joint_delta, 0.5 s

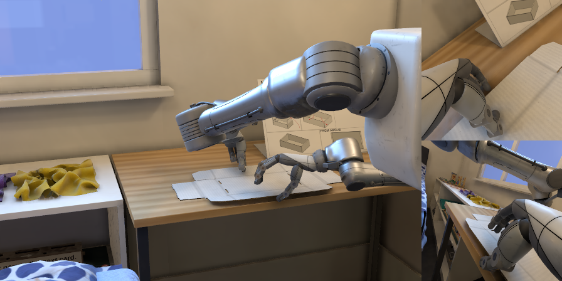R joints 32 22 -70 107 -2 -30 59, 496 175 797, 11 59 -80, 61 60 52, 59, tips 12 14 134, 25 89 135, 6 89 135, -11 89 131. L joints 55 38 -58 76 65 -54 28, 756 152 767, -21 -15 -97, -92 37 14, 27, tips 15 -21 122, 17 -81 123, 7 -47 80, -11 -43 71. Torso joints 674. Base. Camera -709 713 1305, 92 -28 -27, -29 -96 -1

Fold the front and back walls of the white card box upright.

R511501503487513511499500t500500500i500500500m500500500r500500500 L487513501534486496520499t500500501i499500501m500500500r500500501 B500500500
